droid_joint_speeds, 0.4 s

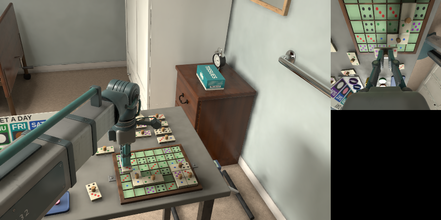R joints 63 86 68 77 0 -87 53, 319 -539 870, 0 0 -100, -89 45 0, 11. Torso joints 645. Base. Camera -230 -140 1485, 59 -60 -54, -69 -72 4

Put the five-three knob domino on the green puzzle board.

[-0.01, -0.04, -0.003, -0.003, -0.01, 0.05, 0.04, 0.93, 0.000, 0.000, 0.000, 0.000]
